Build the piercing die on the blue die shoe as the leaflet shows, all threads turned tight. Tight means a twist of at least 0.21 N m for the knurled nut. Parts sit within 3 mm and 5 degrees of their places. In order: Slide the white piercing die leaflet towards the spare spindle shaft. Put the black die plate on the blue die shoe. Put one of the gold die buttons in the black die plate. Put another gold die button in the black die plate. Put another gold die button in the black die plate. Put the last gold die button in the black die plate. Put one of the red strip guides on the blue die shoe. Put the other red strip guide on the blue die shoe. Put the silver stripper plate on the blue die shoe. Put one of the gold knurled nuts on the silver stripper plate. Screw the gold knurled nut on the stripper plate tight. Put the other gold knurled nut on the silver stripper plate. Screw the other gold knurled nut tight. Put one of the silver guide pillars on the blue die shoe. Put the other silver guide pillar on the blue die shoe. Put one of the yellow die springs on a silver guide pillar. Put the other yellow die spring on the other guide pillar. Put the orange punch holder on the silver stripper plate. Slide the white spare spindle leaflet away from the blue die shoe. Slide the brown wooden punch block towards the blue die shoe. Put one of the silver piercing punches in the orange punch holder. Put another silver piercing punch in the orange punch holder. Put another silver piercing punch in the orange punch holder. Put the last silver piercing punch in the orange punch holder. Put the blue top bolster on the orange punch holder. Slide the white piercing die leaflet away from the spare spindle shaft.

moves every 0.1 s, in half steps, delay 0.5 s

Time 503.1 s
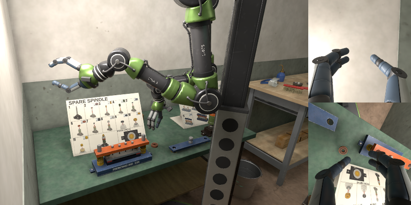C521 R507638513486596477451473417042t500470646i512529647m488529647e577570559 L415552440400496499496600500050t500535645i512467646m488467647e551569441

B464489503
B479494502
hold
R483502497
hold
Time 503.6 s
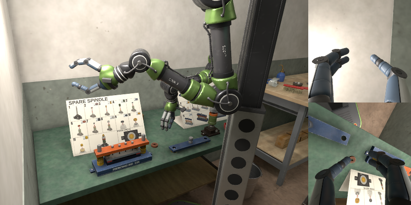C521 R527638513486596477452473417042t500470646i512529647m488529647e597569560 L437551438400495498495600500050t500535645i512467646m488467647e573569442

hold
hold
hold
hold
hold
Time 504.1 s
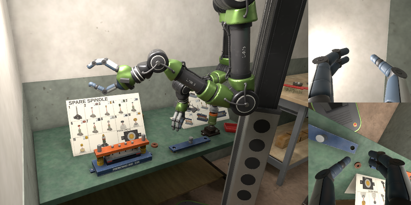C521 R537639513486596477452473416042t500470646i512529647m488529647e607570559 L447551438400496498496600500050t500535645i512467646m488467647e582569442

hold
hold
hold
hold
hold
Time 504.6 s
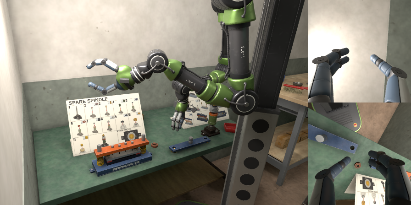C521 R538638513486596477452473416042t500470646i512529647m488529647e607569560 L448551438400495498495600500050t500535645i512467646m488467647e583569442

R509502506498512500500
R515508515498526498500
R527514523497542495500
R534518527496554491500
R541522528494562489500
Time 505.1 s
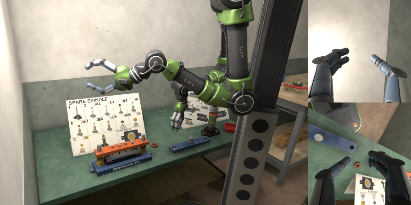C521 R537638513486596477452474416042t500470646i512529647m488529647e607570559 L446552438400496498496600500050t500535645i512467646m488467647e583569442

R542522526494566489500
R544522523496568489500
R539520520497568486500
R534518517497566486500
R528516517498566488500
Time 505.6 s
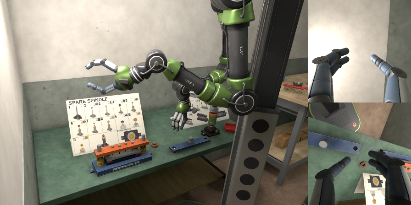C521 R541640516484596479436473428042t500470646i512529647m488529647e610569560 L447552438400496498496600500050t500535645i512467646m488467647e583569442

R526512515498568490500
R524508517498568492500
R520504516498568492500
R520500516500568492500
R519500514500568490500
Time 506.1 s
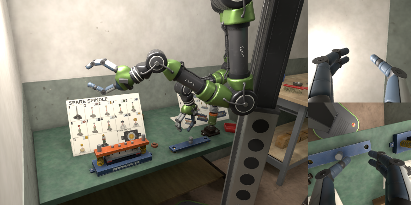C521 R549645521483597484408478467042t500470646i512529647m488529647e617567561 L447551438400496498496600500050t500535645i512467646m488467647e583569442

R519498512500566490500
R519498512499566488500
R521498510501566487500
R520500508501566485500
R522502508501566485500
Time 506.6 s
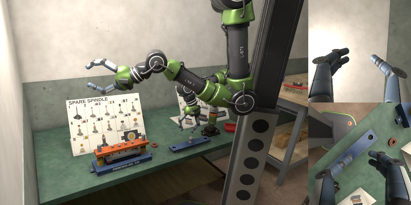C521 R553647524483598491402485515042t500470646i512529647m488529647e623565559 L447551438400496498496600500050t500535645i512467646m488467647e583569442

R522508506499566486500
R523518503499562486500
R518532500498548488500
R512542499498532492500
R506534501499516496500
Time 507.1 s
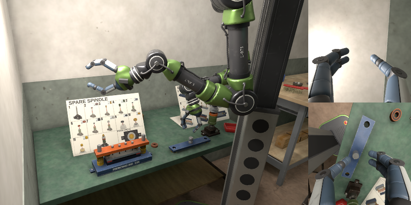C521 R557646527489599499419492559042t500470646i512529647m488529647e629563557 L447551438400496498496600500050t500535645i512467646m488467647e583569442

hold
hold
hold
hold
R500522500
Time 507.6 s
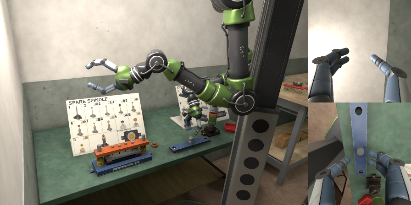C521 R562651527499600500448499586042t500470646i512529647m488529647e632562553 L447551438400496498496600500050t500535645i512467646m488467647e583569442

R498544500500500498500
R498558500
R496560499
R500550500
R500536500
R502520500
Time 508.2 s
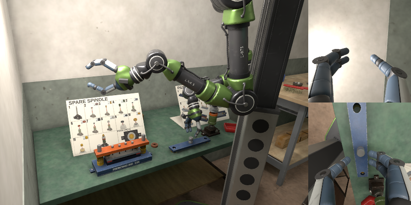C521 R562654527499600500451499587042t500470646i512529647m488529647e631562553 L447551438400496498496600500050t500535645i512467646m488467647e583569442

hold
hold
hold
R500500500t500505500i500496500m500496500
Rt500506500i500495500m500495500
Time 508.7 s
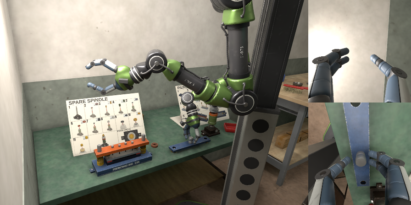C521 R561665527501600500451500587042t500470646i512529647m488529647e626565552 L447551438400496498496600500050t500535645i512467646m488467647e583569442

Rt500506500i500495500m500495500
Rt500506500i500495500m500495500
Rt500506500i500495500m500495500
Rt500506500i500495500m500495500
Rt500506500i500495500m500495500
Rt500506500i500495500m500495500
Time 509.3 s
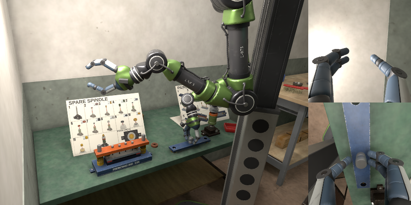C521 R561666527500600500451500587035t500473646i512526647m488526647e625565552 L447551438400496498496600500050t500535645i512467646m488467647e583569442

Rt500506500i500495500m500495500
Rt500502499i500499500m500499500
Rt500513494i500492497m500491496
Rt500523487i500483492m500482492
Rt500530482i500477489m500477489
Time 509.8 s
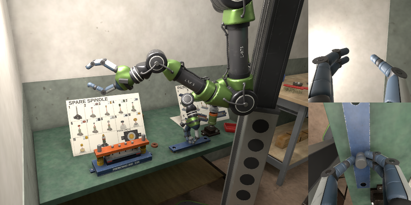C521 R561666527500600500451500587019t500482646i512519647m488519647e625565552 L447551438400496498496600500050t500535645i512467646m488467647e583569442

Rt500528483i500478490m500478490
Rt500528484
hold
Rt500527485
hold
hold
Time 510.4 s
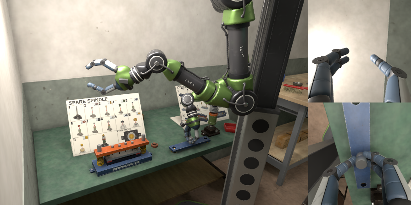C521 R562667527500600500451500587012t500486645i512516646m488516646e625565552 L447551438400496498496600500050t500535645i512467646m488467647e583569442

R500490500
R500482500
R500470500
R500456500
R498436498
R495420495
R488396492
R481390490
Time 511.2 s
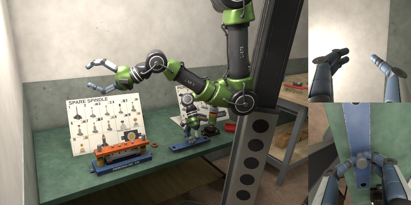C521 R561666527500600500451500587011t500487644i512516646m488516646e625565552 L447552438400496498496600500050t500535645i512467646m488467647e583569442

R472392485t500525486m500475489
R463398481i500481491m500473487
R453406473i500484492m500471485
R442414469i500497499m500467483
R435428463i500502502
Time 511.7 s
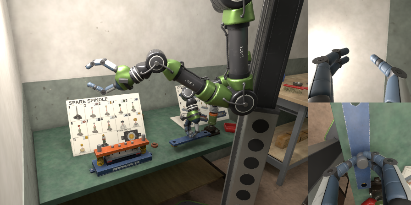C521 R560655527500600500451500587011t500488644i512515646m488517647e629563552 L447551438400495498495600500050t500535645i512467646m488467647e583569442

R430438458502500502500
R426448452
R424454449
R421462447
R421468447
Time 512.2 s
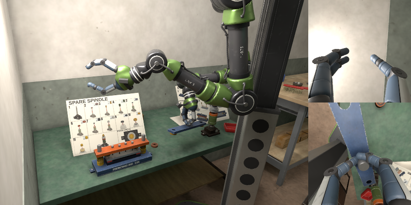C521 R552635523500600500451500587004t500490643i512501640m488521648e627564555 L447551438400496498496600500050t500535645i512467646m488467647e583569442

R420472443
R420476443i500503502m500466482
R420480441
R422484441
R422486439502500502500
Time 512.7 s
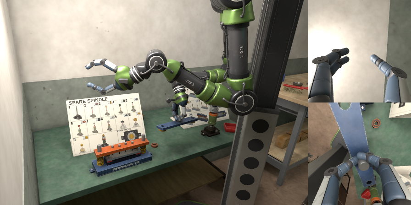C521 R537626514500600501451499587004t500490643i512502641m488521648e611569554 L447552438400496498496600500050t500535645i512467646m488467647e583569442

R422488439
R424490439
R424494439i500504502m500465481
R425494436t500523486i500493496m500472488
R425496436
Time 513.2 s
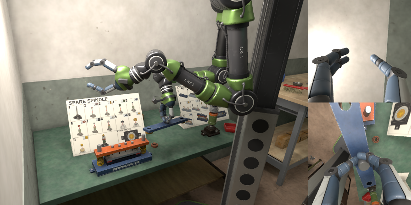C521 R520624503500600501451499587004t500491643i512503642m488521648e592572548 L447552438400496498496600500050t500535645i512467646m488467647e583569442

R427496436
R427498436
R429498435
R429500435
R434498438
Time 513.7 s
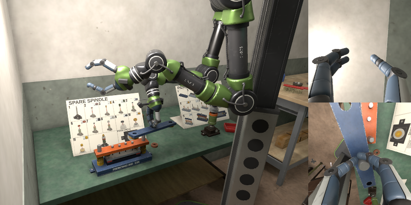C521 R503624490500600502451498587004t500491643i512502641m488521648e573570540 L447552438400496498496600500050t500535645i512467646m488467647e583569442

R439498443
R452496455
R464494467
R482492481
hold
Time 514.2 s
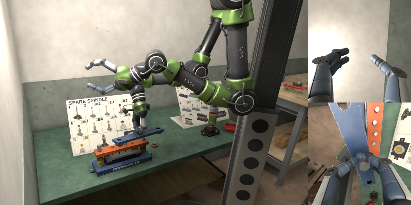C521 R487627477500600502451498587003t500491643i512501640m488522649e555564530 L446552438400496497496600500050t500535645i512467646m488467647e583569442

R500488498
hold
hold
hold
R502486502
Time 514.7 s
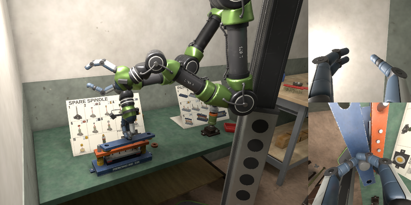C521 R476628467500600502451498587003t500491643i512501640m488522649e543556522 L446552438400496498496600500050t500535645i512467646m488467647e584569442

R502484502502502500500
R502482502
R502482502504504499500
R501482504504506501500
R499482506504506501500
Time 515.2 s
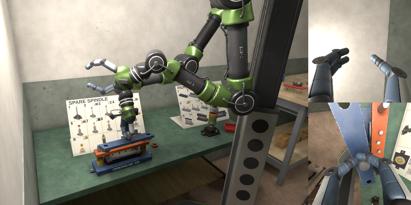C521 R476628467499600502451498587003t500491643i512501640m488522649e543555522 L447552438400496498496600500050t500535645i512467646m488467647e584569442

R496482509506506501500
R494482511506508501500
R491482514508508500500
R491484516508510500500
R489486517508510500500
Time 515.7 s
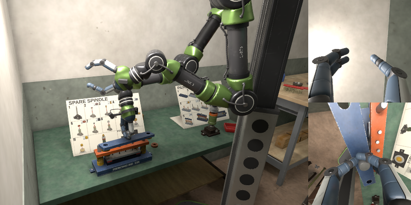C521 R476627467500600504453497588003t500491643i512501640m488522649e543555522 L447552438400496498496600500050t500535645i512467646m488467647e584569442

R489486517508510500500
R488486519508508500500
R488488521508508500500
R488488521506508501500
R488490521506508501500
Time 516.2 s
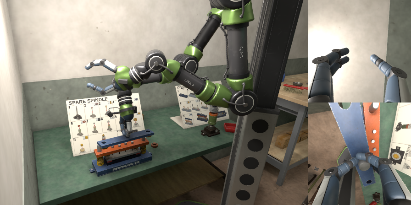C521 R474626470500600508457493590003t500491643i512501640m488522649e542555522 L446552438400496498496600500050t500535645i512467646m488467647e584569442

R488490521506506501500
R488492519506506501500
R490492519
R490492519504504501500
R492492518
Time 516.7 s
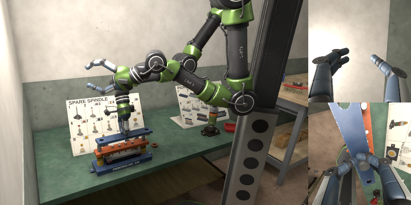C521 R471626473501599513463488592003t500491643i512501640m488522649e540554522 L446552438400496498496600500050t500535645i512467646m488467647e584569442

R493492516
R495492513
R496492511
R498492509
R499492506
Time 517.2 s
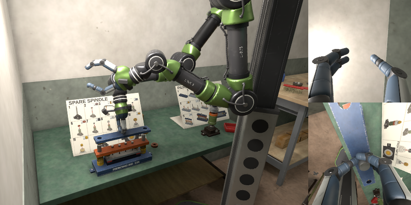C521 R468626478501599516467485593003t500491643i512501640m488522649e539553522 L446552438400496498496600500050t500535645i512467646m488467647e584569442

R501492504
hold
hold
hold
hold
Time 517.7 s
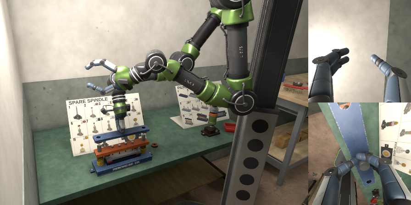C521 R466627480501599517468484593003t500491643i512501640m488522649e538552523 L446552438400496498496600500050t500535645i512467646m488467647e584569442

hold
R505488503
R505486503
hold
hold
R504488501
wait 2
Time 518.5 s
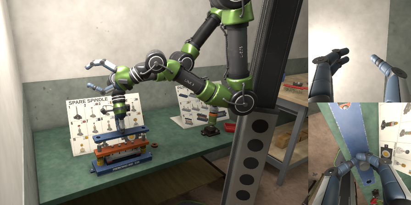C521 R466628481501599517468484593003t500491643i512501640m488522649e537552523 L446552438400496498496600500050t500535645i512467646m488467647e584569442

R502496500502500498500
R502502498
R502504498502500498500
R502502500
R502500500
R502498500502500500500
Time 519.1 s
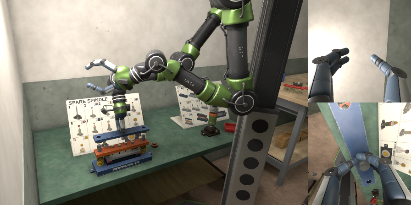C521 R466628481501599517468484593003t500491643i512501640m488522649e538553524 L446552438400496498496600500050t500535645i512467646m488467647e584569442

R504498501
R504498501
R504498501
R502498500
R502500500
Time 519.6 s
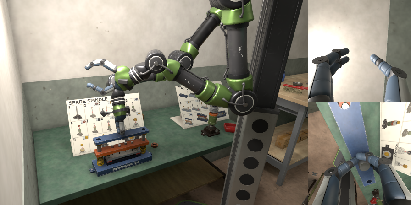C521 R466630481502598517467484593003t500491643i512501640m488522649e536551523 L446552438400496498496600500050t500535645i512467646m488467647e584569442

R502500500
R504498501
hold
hold
R502502500
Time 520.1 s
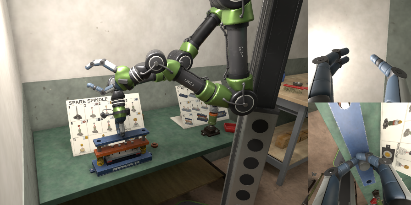C521 R466632481503598518467484593003t500491643i512501640m488522649e535550522 L447552438400496498496600500050t500535645i512467646m488467647e584569442

R502512500
R502520500
R502520500
R502514500
R502508502
R502500502
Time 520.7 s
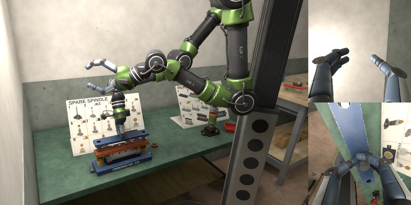C521 R466634481502598518467484593003t500491643i512500640m488522649e534550522 L447552438400496498496600500050t500535645i512467646m488467647e584569442

hold
hold
hold
R502498502500500500500t500517491i500497499m500477491
Rt500506497i500499499m500492497
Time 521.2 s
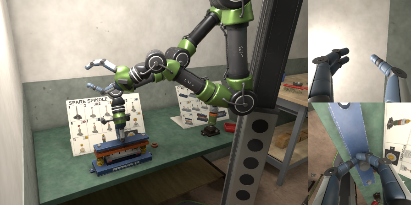C521 R466640481503598518467484593003t500491643i512500640m488522649e531547520 L446552438400496498496600500050t500535645i512467646m488467647e584569442

Rt500499500i500501500m500501500
Rt500498500i500502500m500502500
Rt500497500i500503500m500502500
R504498501t500496500i500505500m500503499
Rt500485501i500521504m500508498
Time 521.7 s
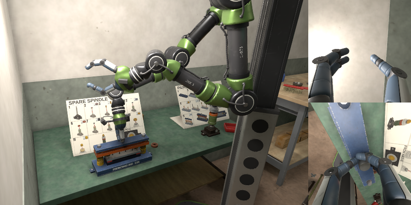C521 R466641481503598518467484593003t500491643i512501640m488522649e530546520 L447552438400496498496600500050t500535645i512467646m488467647e584569442

Rt500481502i500530506m500513497
Rt500484502i500534505m500507499
Ri500518502m500500499
Ri500503501
Rt500498500i500496500m500497500
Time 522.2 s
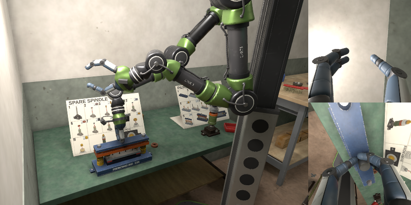C521 R466641481502598518467484593012t500486643i512505640m488527649e530545520 L447552438400496498496600500050t500535645i512467646m488467647e583569442

hold
hold
R502474502
R503446505t500498500i500501500m500502500
R501418522498508498500
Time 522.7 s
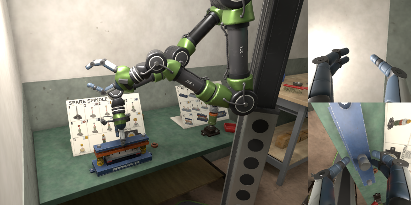C521 R466641481503598518467484593049t500468646i512535647m488533646e530545520 L447552438400496498496600500050t500535645i512467646m488467647e583569442

R499406545497518495500
R499414580494530491500
R499428609491540488500
R505444630491548486500
R511454637491550486500
R523460638491550486500
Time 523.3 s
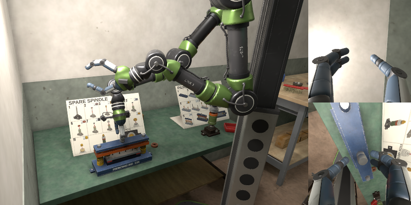C521 R466634481503598517468484594050t500466645i512533646m488533647e534550522 L447552438400496498496600500050t500535645i512467646m488467647e583569442

R531462637491550488500
R541462636491550488500
R549464633492550490500
R558466629492548490500
R565468625492548491500
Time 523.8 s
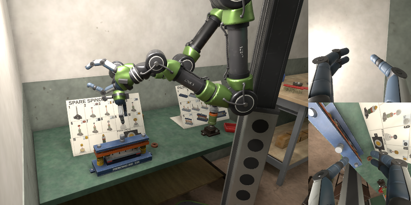C521 R466619502514599509494492599051t500465645i512534646m488534647e541558535 L447552438400496498496600500050t500535645i512467646m488467647e583569442

R575470621492550491500
R582472616492550493500
R591474610494550493500
R598476604497550495500
R605480598499554496500
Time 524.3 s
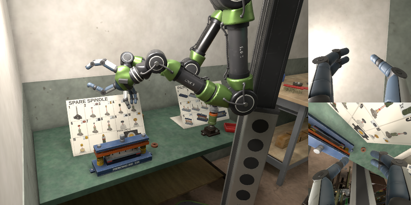C521 R475612529522597495529498596051t500465645i512534646m488534647e554565548 L447552438400496498496600500050t500535645i512467646m488467647e583569442

R609484591502554498500
R614494586506556499500
R613502578510554500500
R598510565515546501500
R576512549515534501500
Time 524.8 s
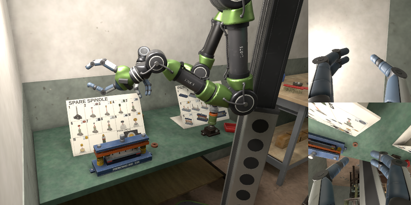C521 R492606553522596481561501579051t500465645i512534646m488534647e571570553 L447552438400496498496600500050t500535645i512467646m488467647e583569442

R547510531513520501500
R524506515
hold
hold
hold
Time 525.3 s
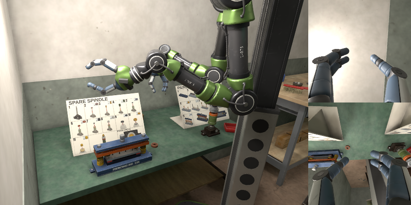C521 R514605570514596477587500550051t500465645i512534646m488534647e592572546 L447551438400495498495600500050t500535645i512467646m488467647e583569442

hold
hold
hold
R500500498
hold
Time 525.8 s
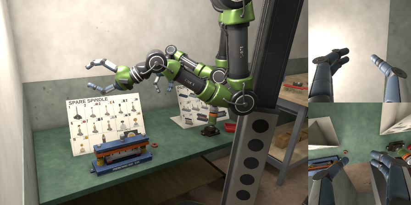C521 R520606574511598481591498542051t500465645i512534646m488534647e597571542 L447552438400496498496600500050t500535645i512467646m488467647e583569442

hold
R502500500
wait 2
B503503500
B512512500
B523523500
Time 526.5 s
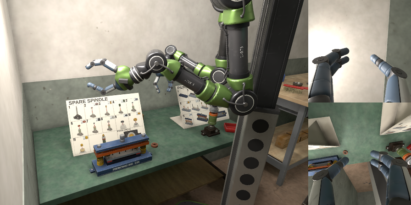C521 R519607574511598481591497542051t500465645i512534646m488534647e597571542 L447552438400496498496600500050t500535645i512467646m488467647e583569442

B531531500
B531532500
B526527500
B515515500
hold
hold
